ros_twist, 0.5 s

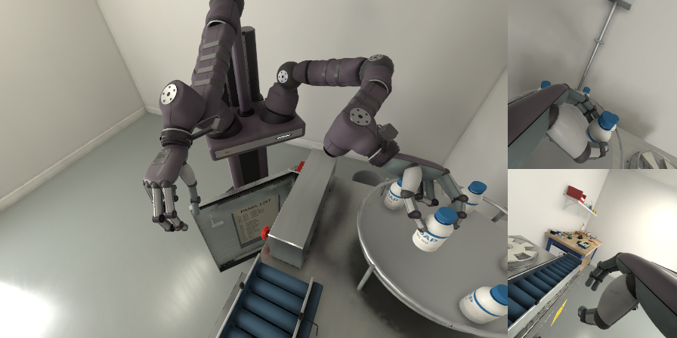R 651 -302 1182, 41 -1 -91, 74 -58 34, 37, tips 15 16 140, 24 68 141, 6 68 141, -9 32 71, -22 32 63. L 834 151 1169, 84 -20 -50, -23 -97 0, 36, tips 16 -10 140, 24 -60 141, 7 -61 141, -9 -37 58, -23 -36 52. Camera 968 -219 1574, -70 16 -69, 31 95 -10

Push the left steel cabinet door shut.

right_twist: {linear: {x: -0.137, y: -0.141, z: -0.134}, angular: {x: -0.16, y: -0.57, z: 0.60}}
right_gripper: {position: 0.037}
right_thumb: {thumb_x: 0.000, thumb_y: 0.000, thumb_z: 0.000}
right_index: {index_x: 0.000, index_y: 0.000, index_z: 0.000}
right_middle: {middle_x: 0.000, middle_y: 0.000, middle_z: 0.000}
right_ring: {ring_x: 0.000, ring_y: 0.000, ring_z: 0.000}
right_little: {little_x: 0.000, little_y: 0.000, little_z: 0.000}
left_twist: {linear: {x: 0.018, y: 0.007, z: -0.094}, angular: {x: 0.00, y: 0.00, z: 0.02}}
left_gripper: {position: 0.021}
left_thumb: {thumb_x: 0.000, thumb_y: 0.000, thumb_z: 0.000}
left_index: {index_x: 0.000, index_y: 0.000, index_z: 0.000}
left_middle: {middle_x: 0.000, middle_y: 0.000, middle_z: 0.000}
left_ring: {ring_x: 0.000, ring_y: 0.000, ring_z: 0.000}
left_little: {little_x: 0.000, little_y: 0.000, little_z: 0.000}
